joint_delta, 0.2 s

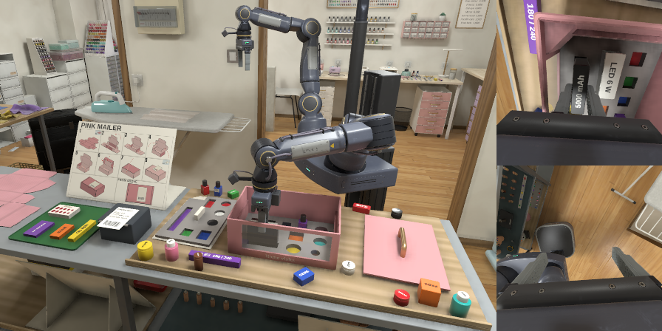R joints 26 -3 24 78 -19 103 -6, 345 -342 433, 0 0 -100, 0 -100 0, 110. L joints -120 -56 -113 74 -70 82 -24, 509 460 95, 0 0 -100, -51 -86 0, 23. Torso joints 564. Base. Camera 788 1271 655, -25 -88 -40, -96 28 0

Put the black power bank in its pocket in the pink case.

L499497498499498498501477
